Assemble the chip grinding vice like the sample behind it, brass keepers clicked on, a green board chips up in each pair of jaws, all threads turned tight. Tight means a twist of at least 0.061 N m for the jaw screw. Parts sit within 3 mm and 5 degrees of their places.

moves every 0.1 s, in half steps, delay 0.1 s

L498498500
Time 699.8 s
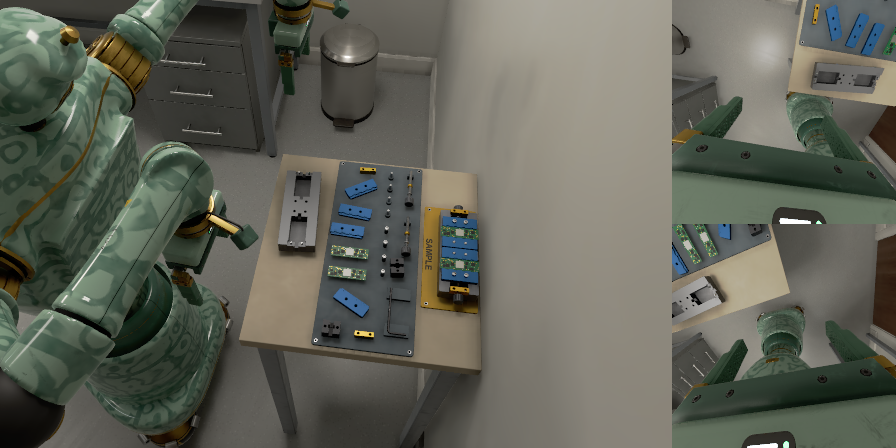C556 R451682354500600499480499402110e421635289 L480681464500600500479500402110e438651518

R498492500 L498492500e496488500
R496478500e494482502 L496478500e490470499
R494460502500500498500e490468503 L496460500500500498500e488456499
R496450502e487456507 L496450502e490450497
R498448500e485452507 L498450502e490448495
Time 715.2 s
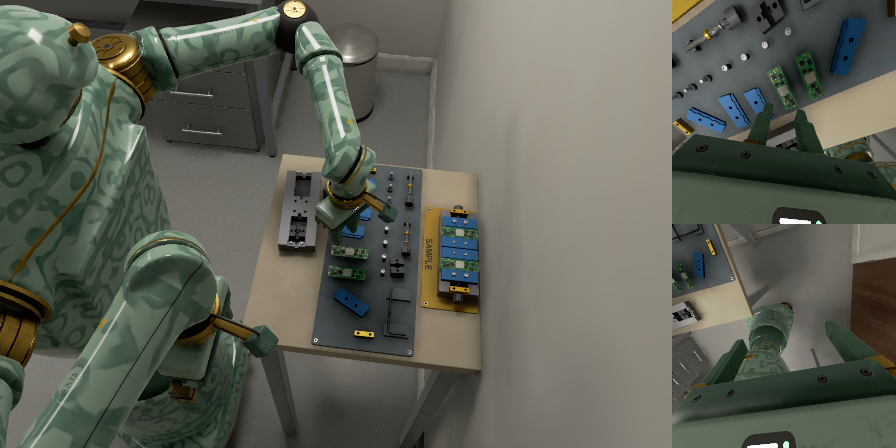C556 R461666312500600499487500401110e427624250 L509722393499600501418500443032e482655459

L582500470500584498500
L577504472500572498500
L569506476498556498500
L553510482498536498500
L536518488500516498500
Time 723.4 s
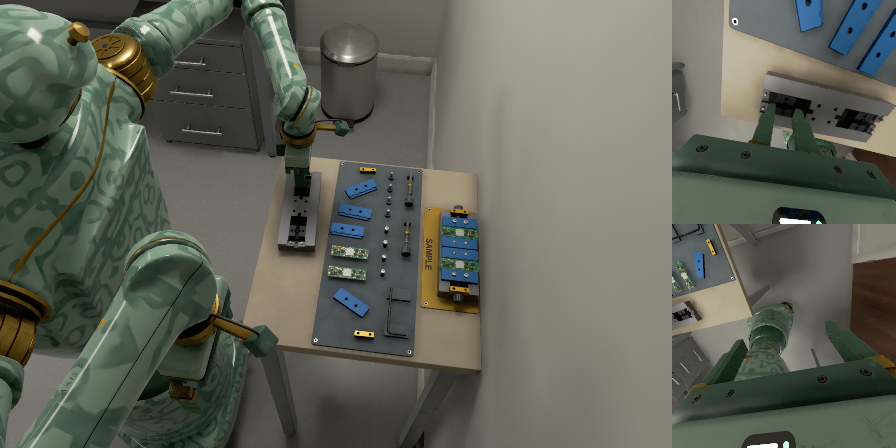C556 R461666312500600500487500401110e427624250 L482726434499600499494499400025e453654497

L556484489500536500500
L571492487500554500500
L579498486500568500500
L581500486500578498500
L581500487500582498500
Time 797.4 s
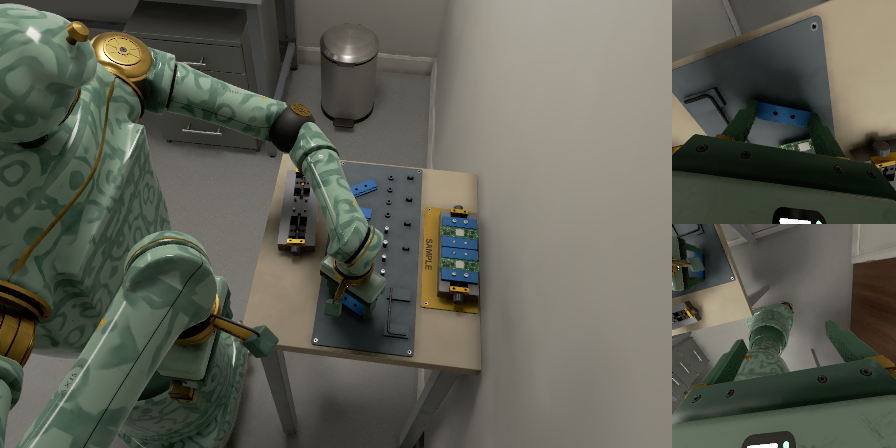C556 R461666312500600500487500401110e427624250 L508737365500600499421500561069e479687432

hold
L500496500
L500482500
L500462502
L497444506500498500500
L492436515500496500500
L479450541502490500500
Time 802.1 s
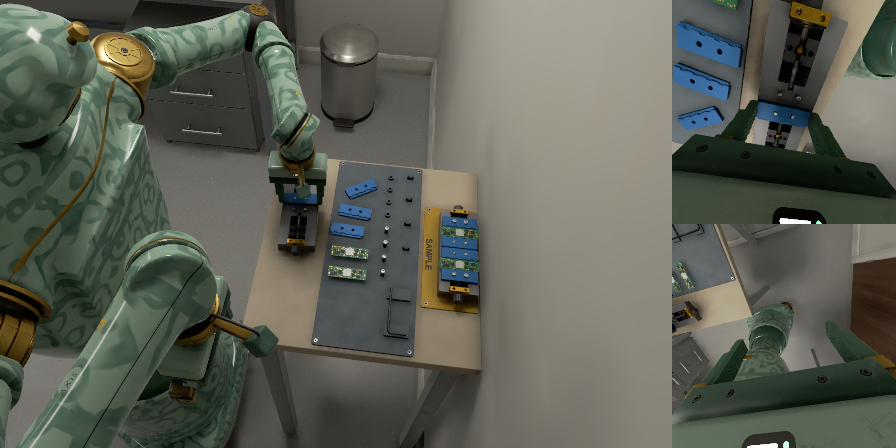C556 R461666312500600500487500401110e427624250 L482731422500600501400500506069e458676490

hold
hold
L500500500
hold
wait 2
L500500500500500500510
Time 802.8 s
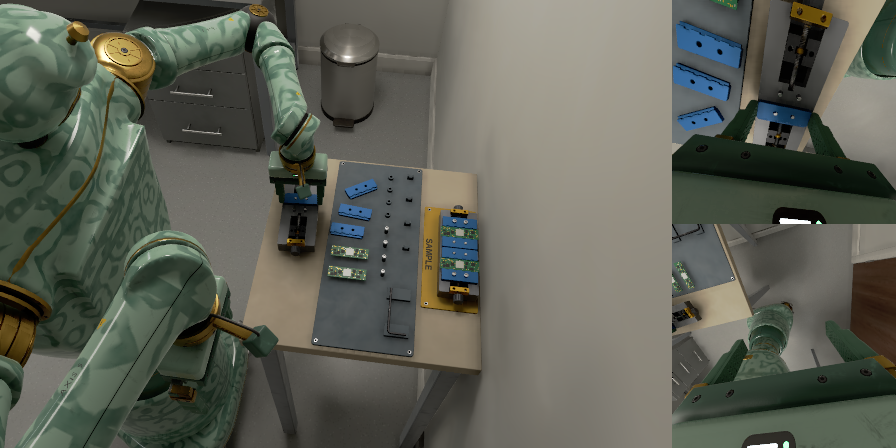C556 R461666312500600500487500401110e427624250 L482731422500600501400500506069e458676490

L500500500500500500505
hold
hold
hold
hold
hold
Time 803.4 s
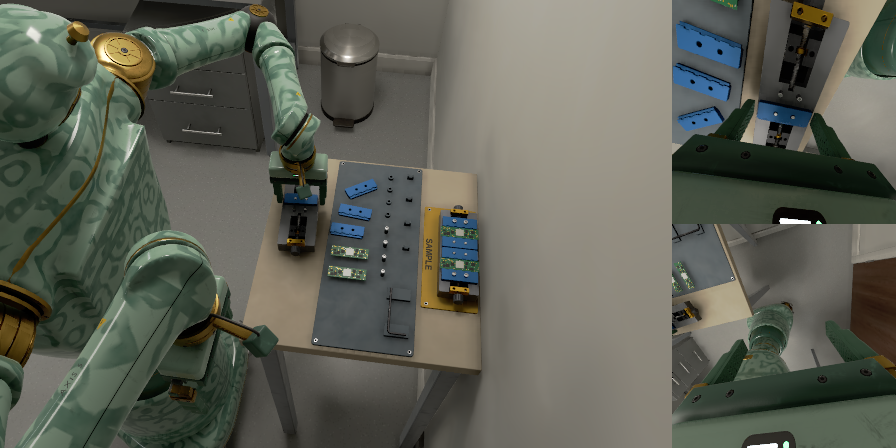C556 R461666312500600500487500401110e427624250 L482731422500600501400500506074e458676490

L498496500
L498490500
L507478497
L518466489
L543470474500506500500
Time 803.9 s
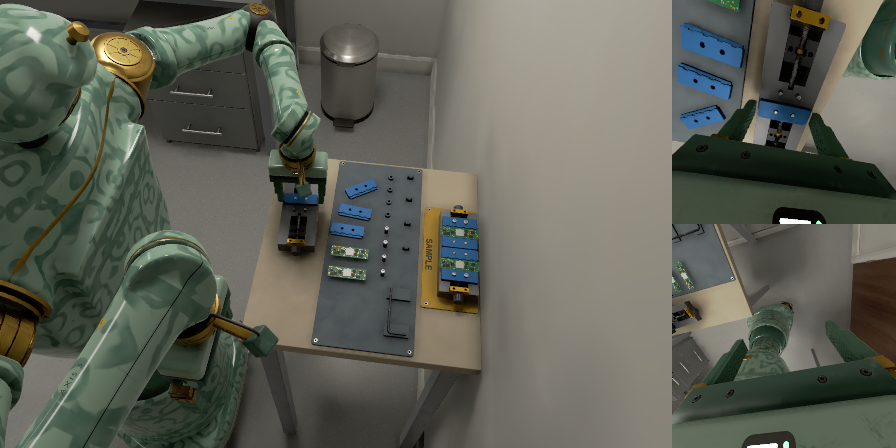C556 R461666312500600500487500401110e427624250 L483728421500600501400500506074e460674489

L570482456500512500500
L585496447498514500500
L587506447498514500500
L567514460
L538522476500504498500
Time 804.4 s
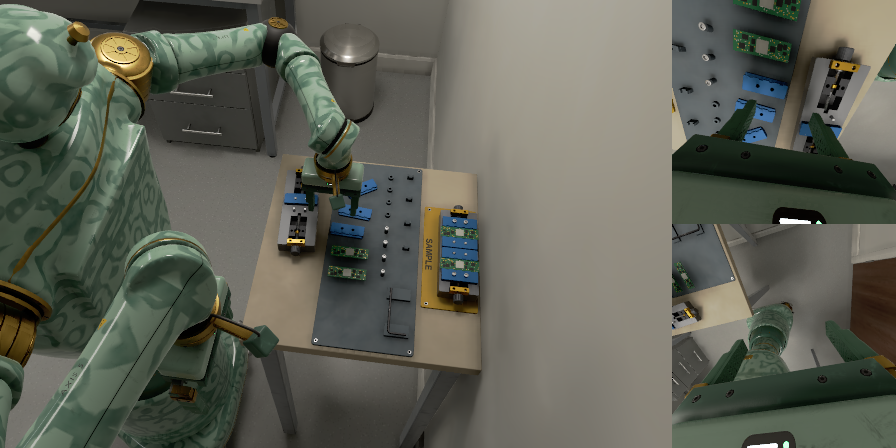C556 R461666312500600499487499401110e427624250 L503726409499600500401499516074e472676473

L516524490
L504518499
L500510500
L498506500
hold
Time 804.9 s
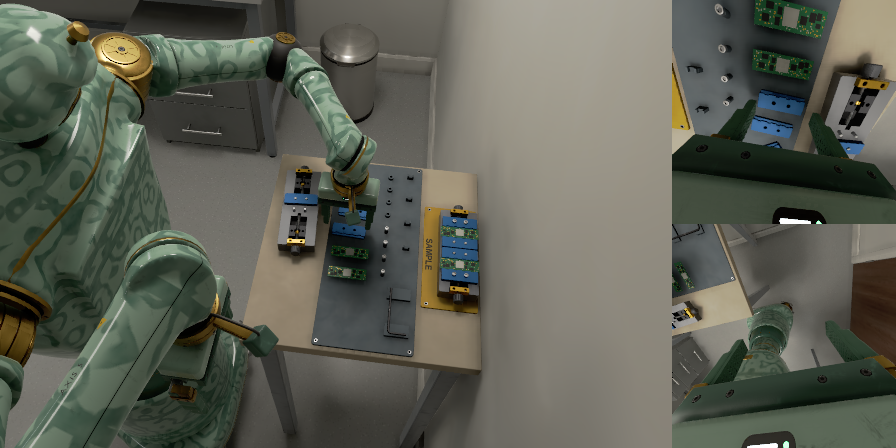C556 R461666312500600500487500401110e427624250 L506730407500600500401500517074e472679471

L500500500
hold
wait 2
L501482504
L504466513
L508468526500504500500
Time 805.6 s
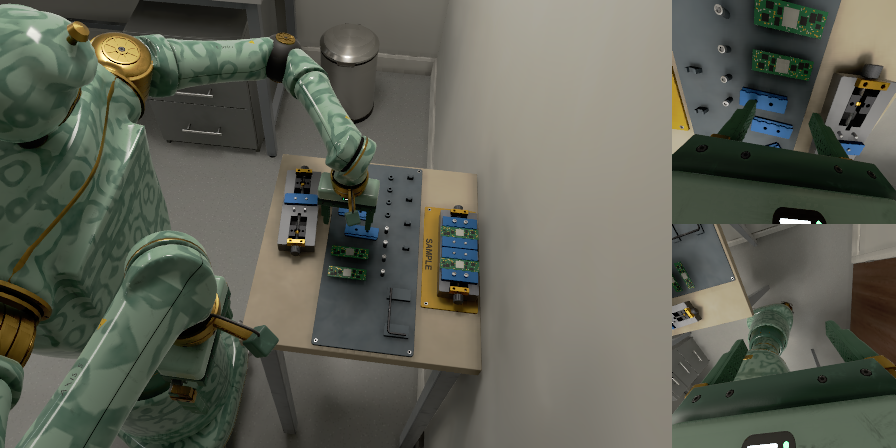C556 R461666312500600500487500401110e427624250 L507728407500600500401500517074e473676472

L513480534500508500500
L514494539500508500500
L510506536500506500500
L509518530
L507524521500502500500
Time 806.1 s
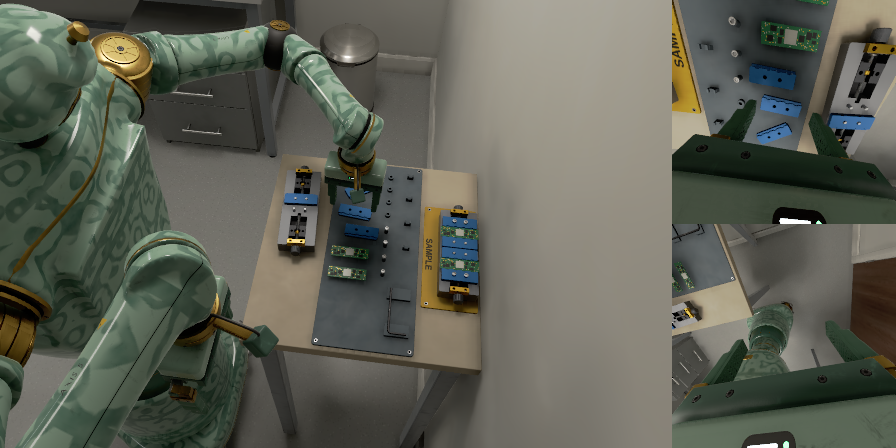C556 R461666312500600500487500401110e427624250 L510726416500600500403500523074e469676477

L502522511
L502514502
L500508500
L498504500
hold
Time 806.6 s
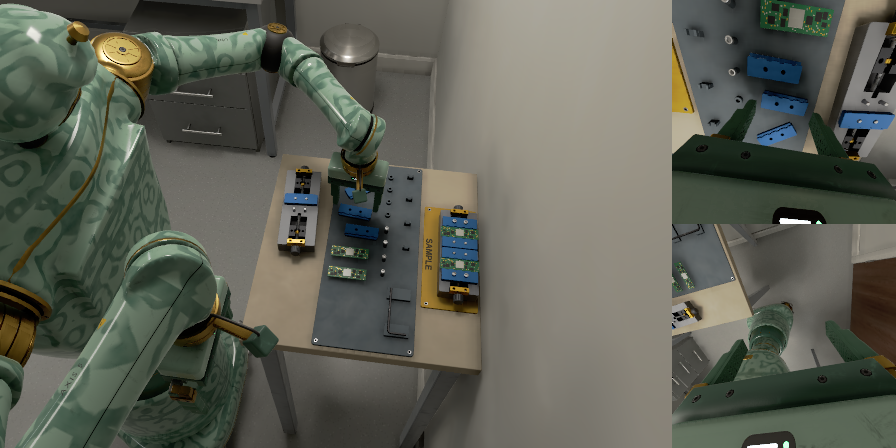C556 R461666312500600500487500401110e427624250 L511730418500600500403500523074e468678478

hold
hold
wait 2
L500512500
L500524500
L498526500e495522495
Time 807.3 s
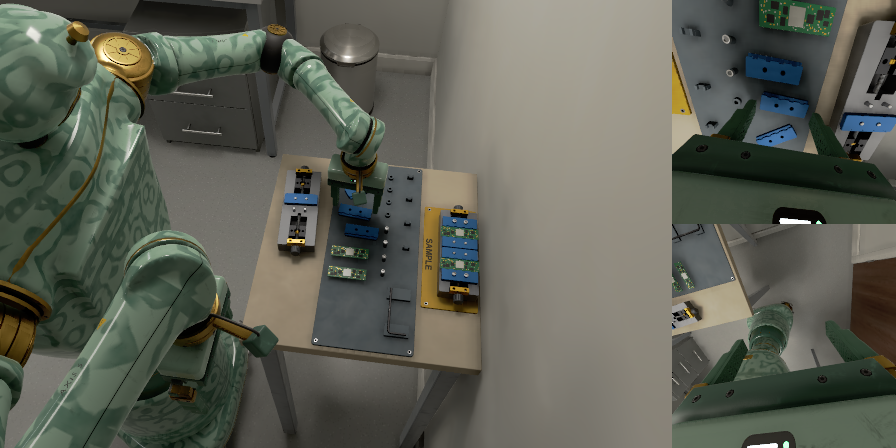C556 R461666312500600500487500401110e427624250 L511733418500600500403500523074e468679477

L498520500
L498512500
hold
L500500500
L500498500500500500490
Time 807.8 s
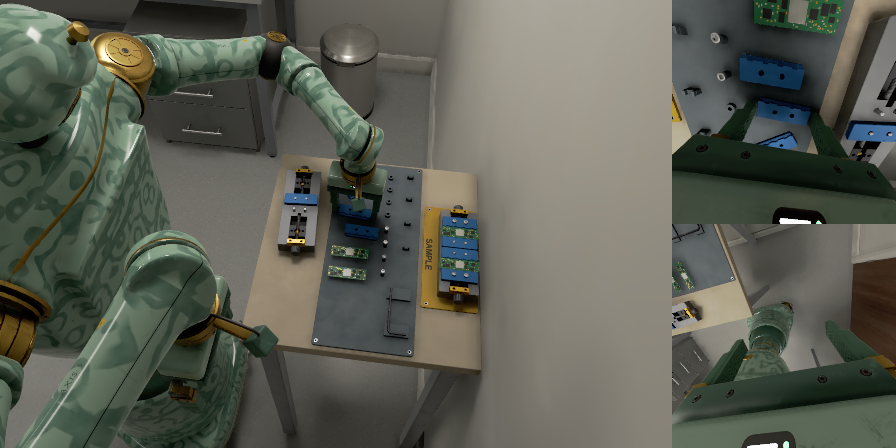C556 R461666312500600500487500401110e427624250 L511736418500600500403500523074e467682477

hold
hold
hold
hold
L500484500
L500466500
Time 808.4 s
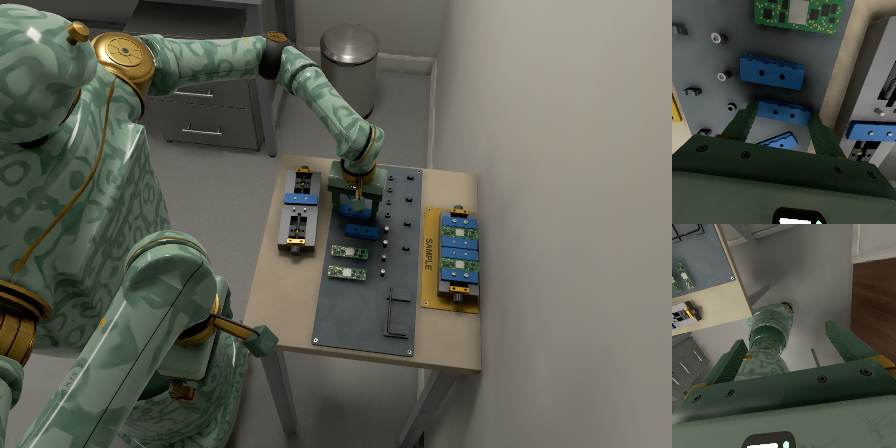C556 R461666312500600500487500401110e427624250 L511735418500600500403500523069e468681477

L496450499
L488440498500498500500
L466448495500494500500
L441466487500490500500
L420482483500484502500
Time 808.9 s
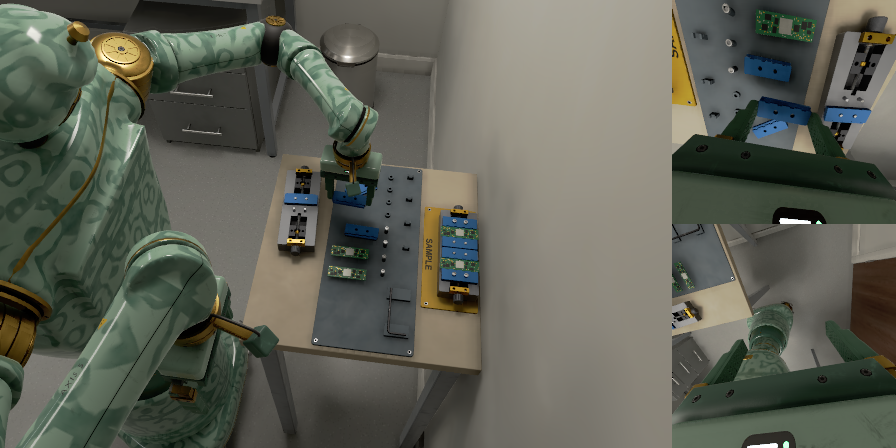C556 R461666312500600500487500401110e427624250 L504722417501600500402501519069e468674480

L410494482500482502500
L412502482500484502500
L422508484498486502500
L445514489
L469518493
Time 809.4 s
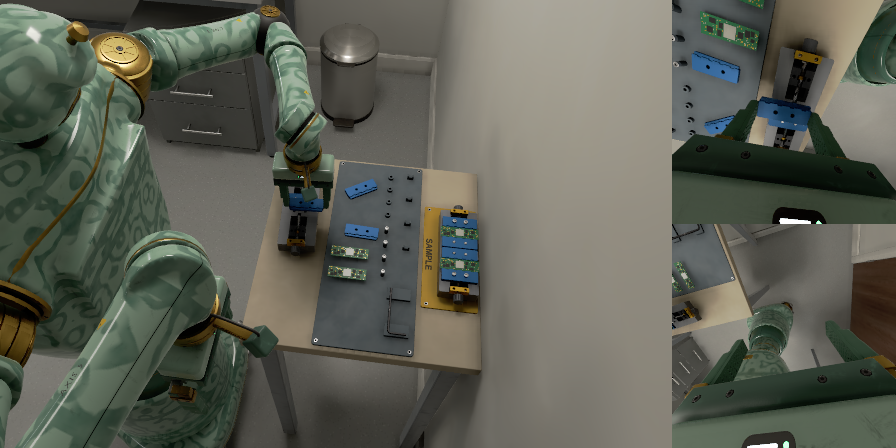C556 R461666312500600500487500401110e427624250 L483723413501600499400501506069e465673484

L486516496
L496512499
L498508500
L500504500
hold
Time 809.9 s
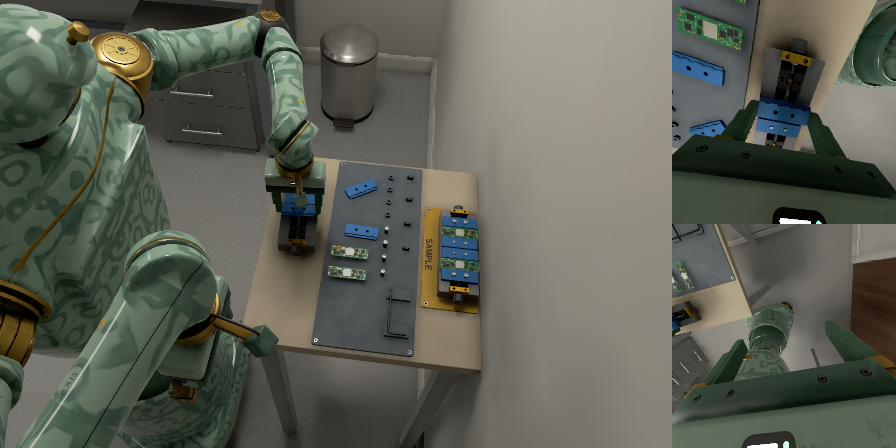C556 R461666312500600500487500401110e427624250 L482727413500600499400500506069e465675484

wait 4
L498500502
L499500508
L500502510
L498502510
L498502510
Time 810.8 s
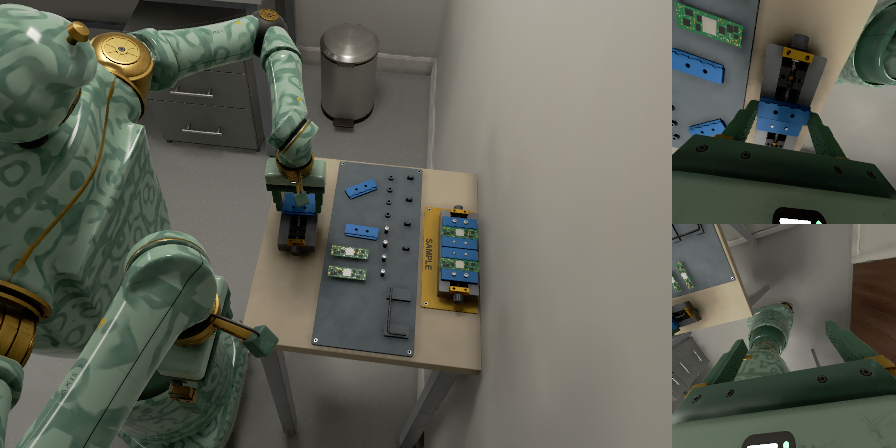C556 R461666312500600500487500401110e427624250 L482727414500600499400500506069e463675485

L499502506
L499504504
L500504502
L500504502
L500504500
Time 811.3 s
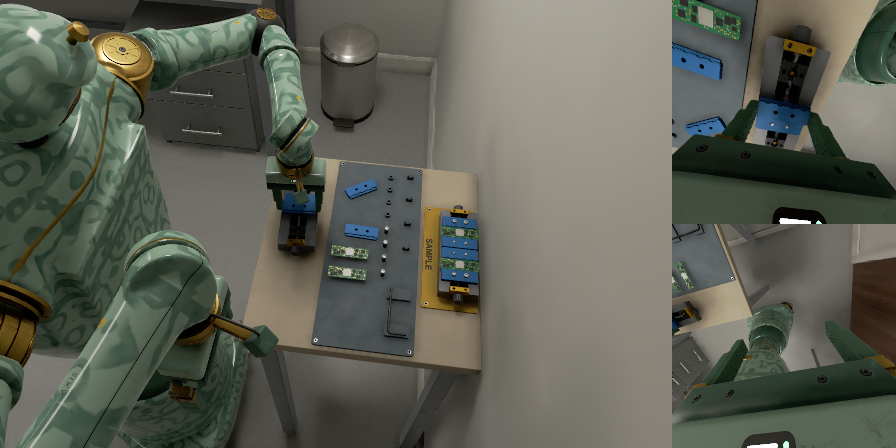C556 R461666312500600500487500401110e427624250 L482728415500600499400500506069e462675486

L500504500
L498504500
L498504500
L498506500
L500508500
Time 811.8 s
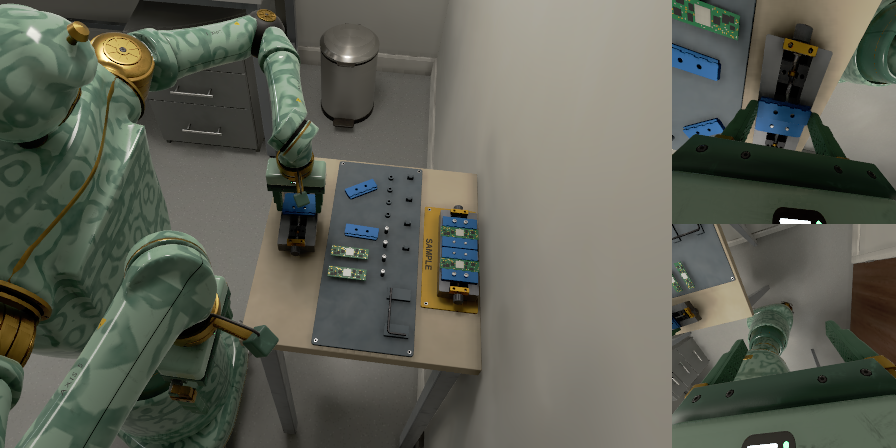C556 R461666312500600500487500401110e427624250 L482730415500600499400500506069e462676486

L500506500
L498504500
hold
L500500500
hold
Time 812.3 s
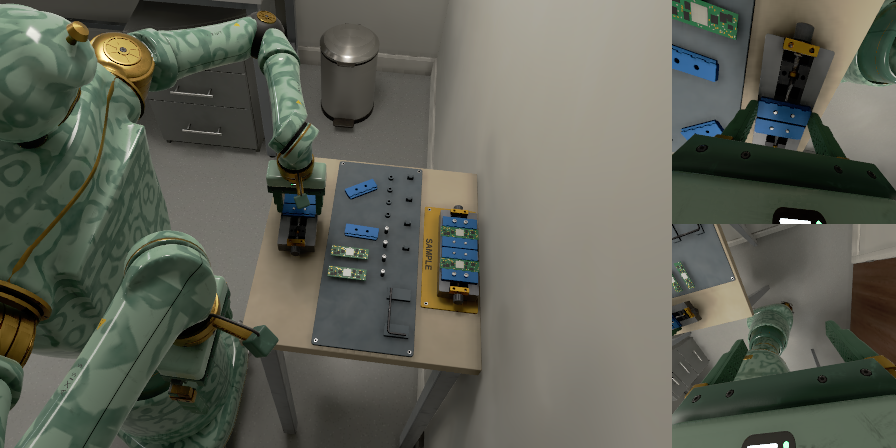C556 R461666312500600500487500401110e427624250 L482731415500600499400500506069e462676486

hold
hold
hold
hold
L498500500498500500510
L498500500498500500505
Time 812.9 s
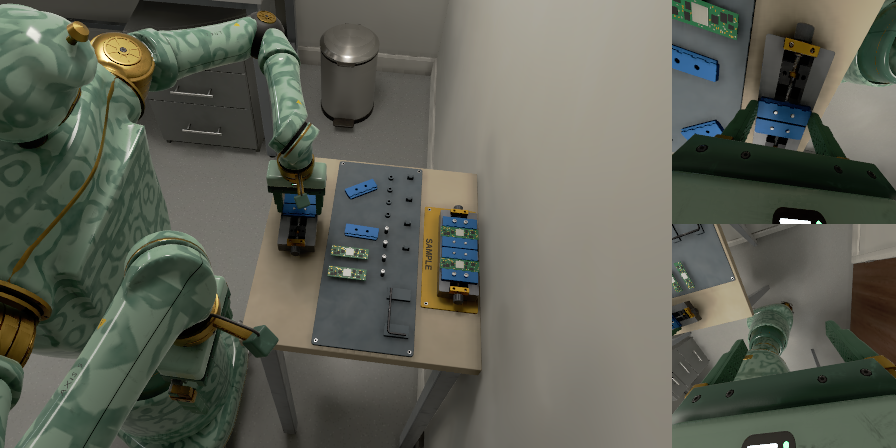C556 R461666312500600500487500401110e427624250 L482731415500600499400500506074e462677486

hold
hold
hold
L500492500
L500484502
L505476505
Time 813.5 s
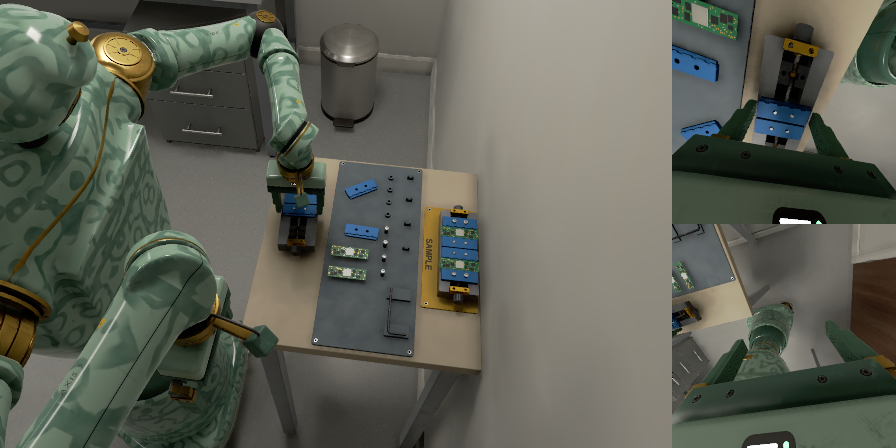C556 R461666312500600500487500401110e427624250 L482730415500600498400500506074e462676486

L517472509500496500500
L541476523502484500500
L567484539502472500500
L583492550500458500500
L593498555500448500500
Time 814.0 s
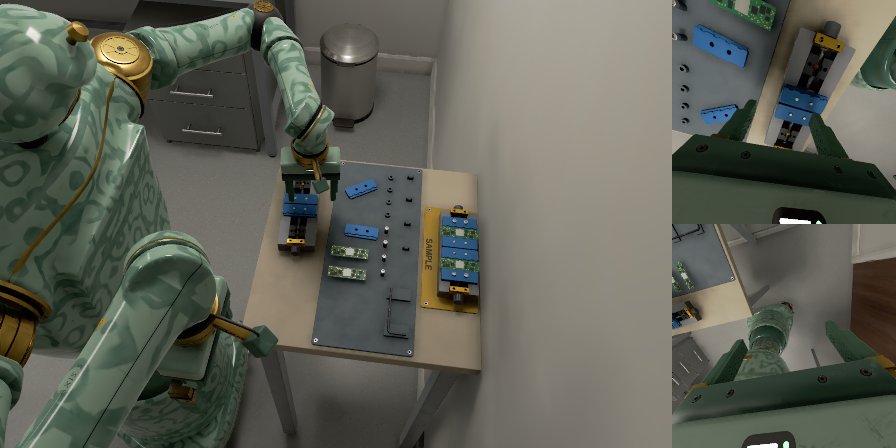C556 R461666312500600500487500401110e427624250 L493724422500600499400500490074e462671488

L589504553500450500500
L580508547502460498500
L556516533502478498500
L532524517500492498500
L513522508
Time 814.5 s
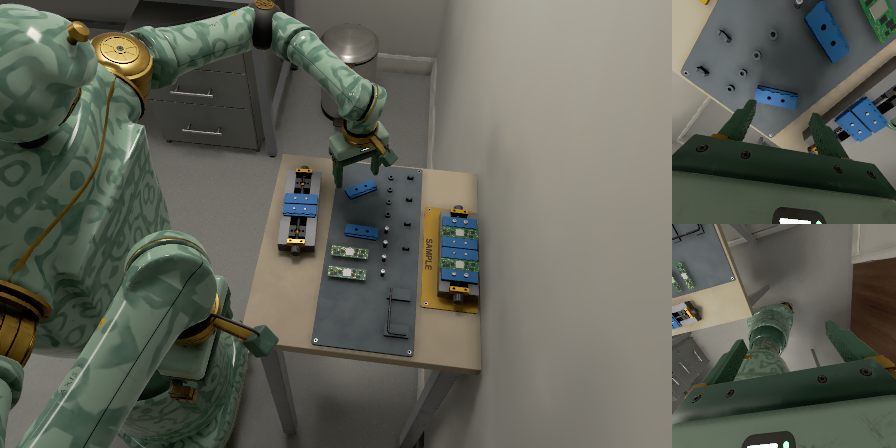C556 R461666312500600500487500401110e427624250 L513727433499600499410499457074e463672486

L502514502
L500508500
hold
L498502500
hold
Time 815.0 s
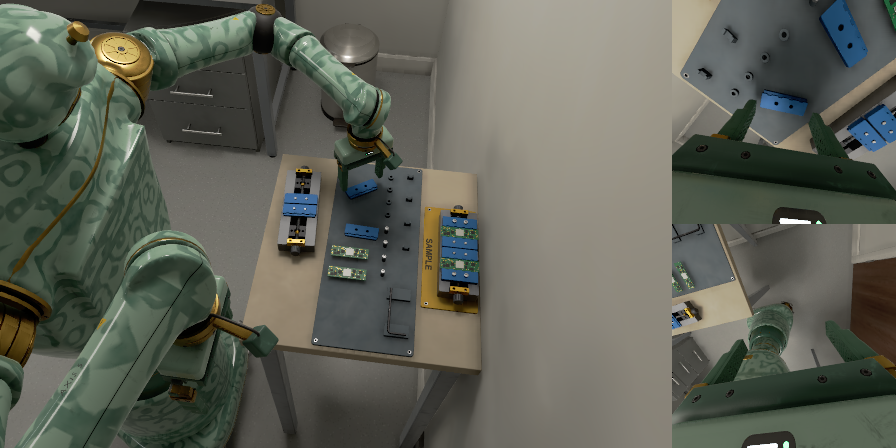C556 R461666312500600500487500401110e427624250 L514730434500600499410500457074e463673486

hold
hold
hold
L500512500
L500526500
L500528500
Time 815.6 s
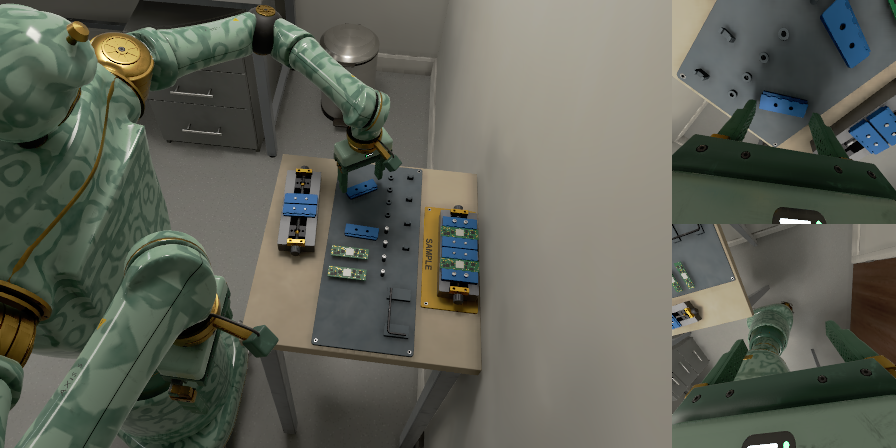C556 R461666312500600500487500401110e427624250 L514733434500600499410500457074e463675486

L498522500
L498512500
L500502500502500500490
L500500500
hold
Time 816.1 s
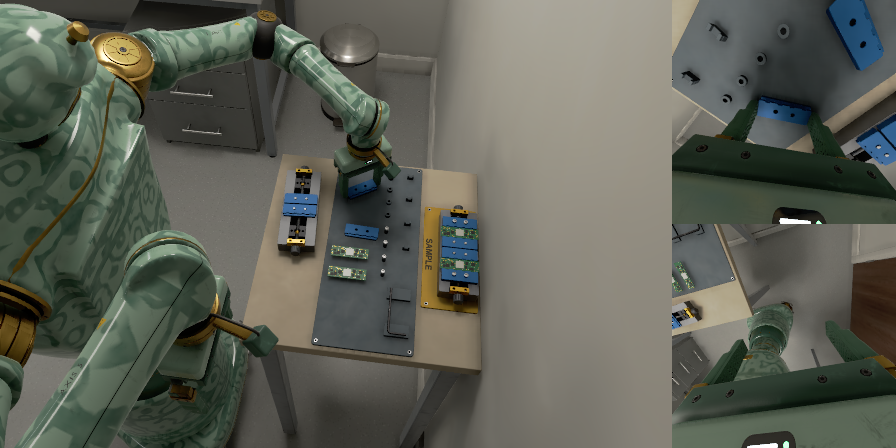C556 R461666312500600500487500401110e427624250 L514736434500600500410500457069e463676485

hold
L500496502
L500482502
L498464500
L494448497498502500500
L488440498498504500500
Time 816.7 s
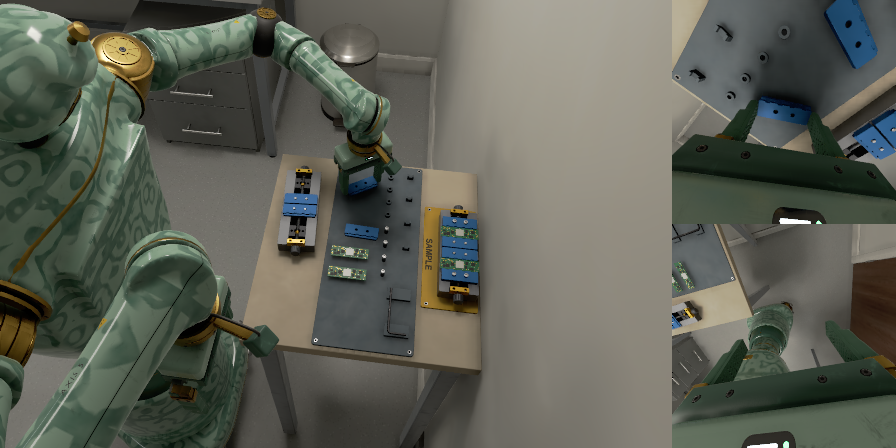C556 R461666312500600500487500401110e427624250 L514731434500600500410500457069e463673486

L464450496500516500500
L436466494500530500500
L414482492500544502500
L402494491500554502500
L404502491500548502500
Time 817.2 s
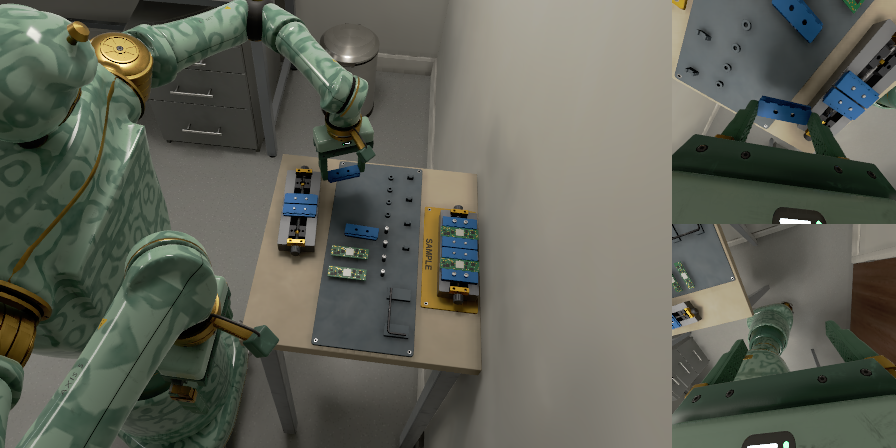C556 R461666312500600500487500401110e427624250 L499721432501600499402501482069e456669494

L416508493500536502500
L442514495500520502500
L466520497500508502500
L484518499
L494512499
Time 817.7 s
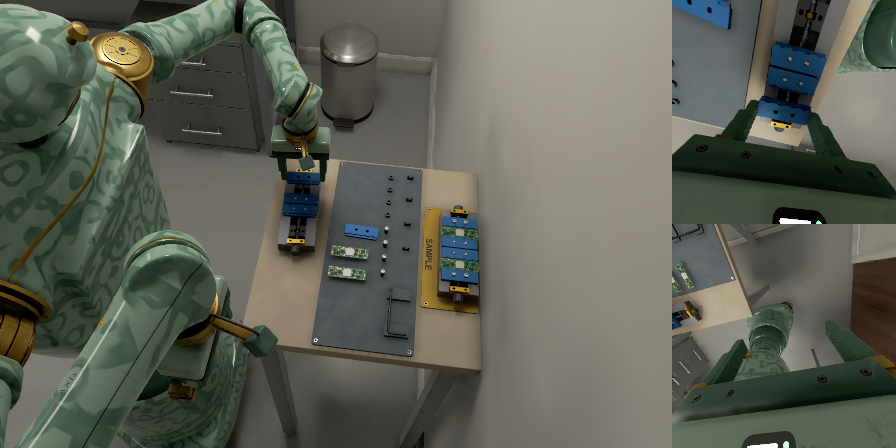C556 R461666312500600500487500401110e427624250 L483725431500600499400500506069e451670497

L500506500
L500504500
hold
hold
hold
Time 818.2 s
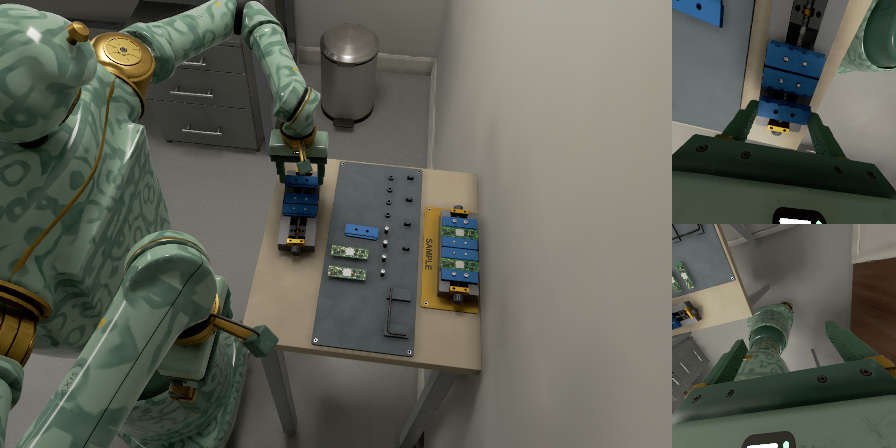C556 R461666312500600500487500401110e427624250 L482726431500600499400500505069e451670497

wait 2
L500500502
L499502506
L499504508
L501506508
L501506508
L499506506
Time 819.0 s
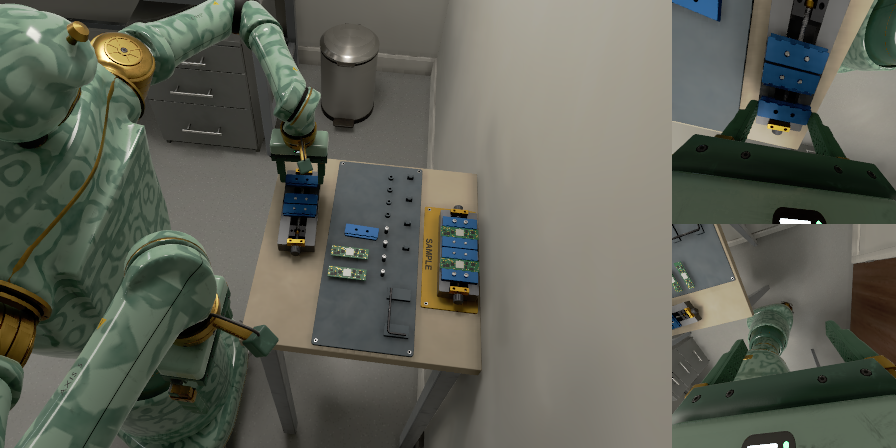C556 R461666312500600500487500401110e427624250 L483728433500600499400500505069e449670498

L499508506
L499510504
L500508502
L498506500
L498504500
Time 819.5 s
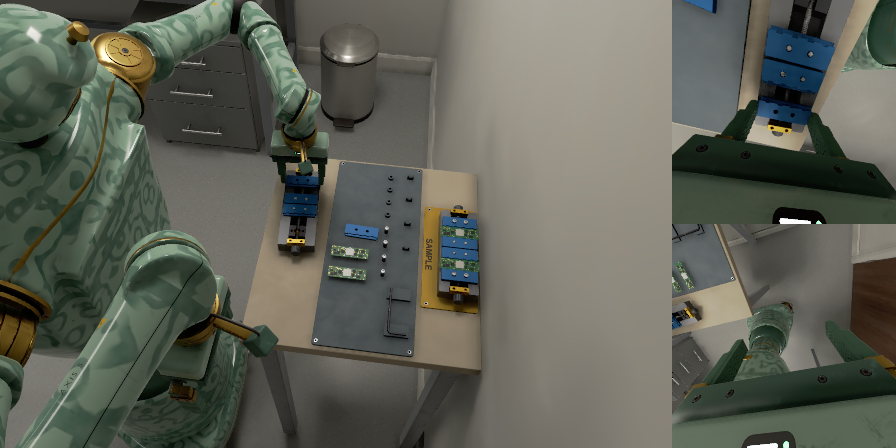C556 R461666312500600500487500401110e427624250 L483730434500600499400500505069e448671499

L498504500
L500504500
hold
L500500500
hold
hold
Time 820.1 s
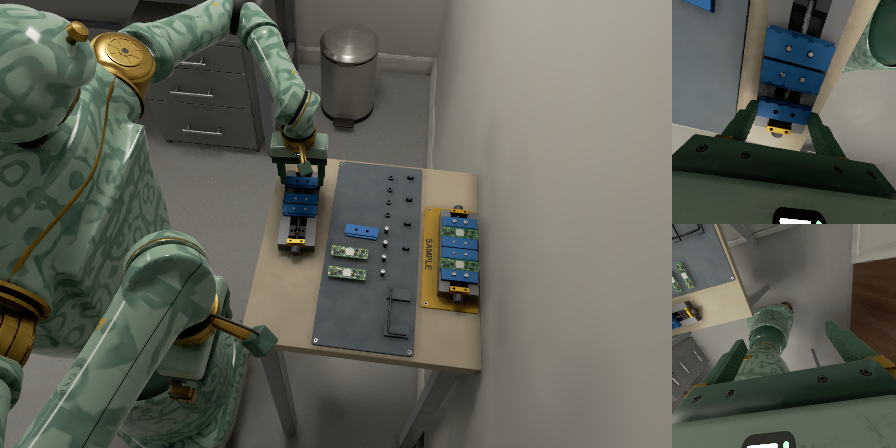C556 R461666312500600500487500401110e427624250 L483731434500600499400500505069e448671499

hold
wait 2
L500500500500500500510
L500500500498500500505
hold
hold
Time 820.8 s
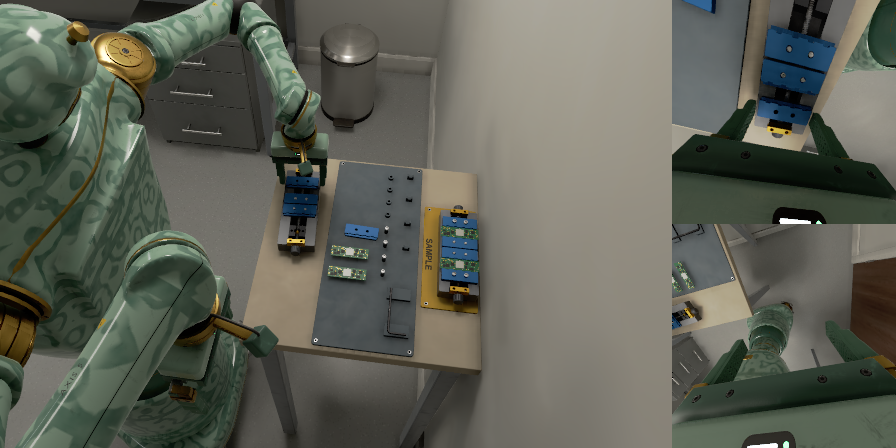C556 R461666312500600500487500401110e427624250 L483731434500600498400500505074e448671499

L498496500
L498490500
L500484498
L505478495
L514474486
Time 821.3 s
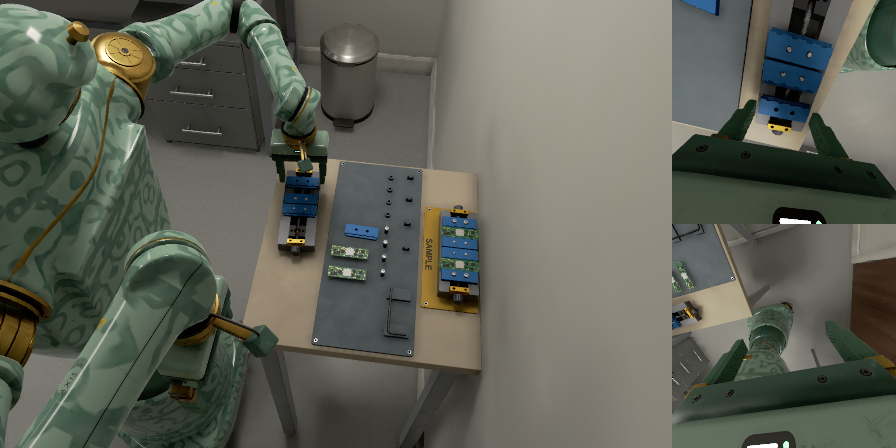C556 R461666312500600500487500401110e427624250 L483728433500600498400501505074e449670499

L534478467500502500500
L553484450502506500500
L567492438502508500500
L571498432500510500500
L572500430500510498500
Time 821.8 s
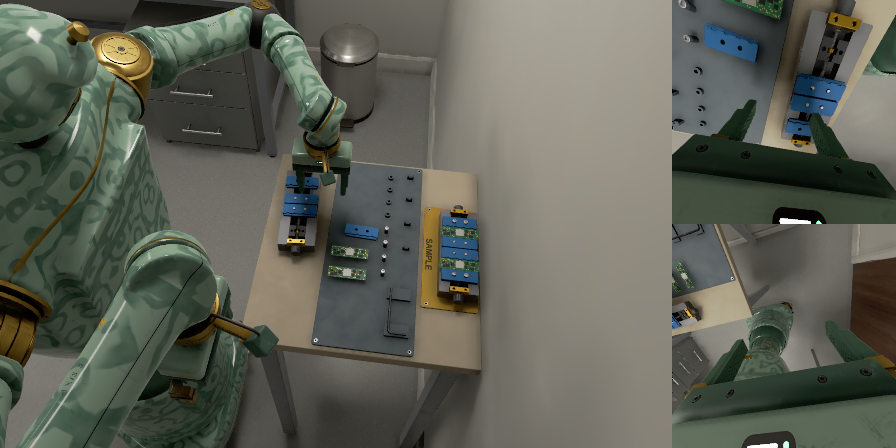C556 R461666312500600499487499401110e427624250 L498724420499600499401499511074e464673485

L569502432500510498500
L564506439500508498500
L555512448500506498500
L536520467
L517522484
